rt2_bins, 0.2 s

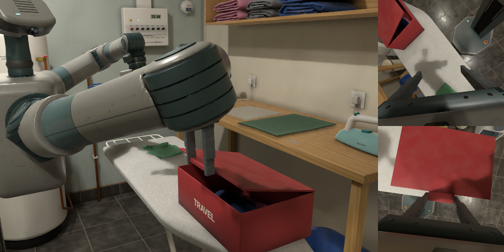R 420 -317 1063, 7 0 -100, 0 -100 0, 80. L 449 131 1102, 7 -26 -96, -86 48 -19, 127. Base. Camera 37 -1008 1369, 44 86 -25, 89 -46 -2

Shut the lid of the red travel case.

0 126 128 116 128 129 128 104 128 128 128 128 128 128 3 128 128 128
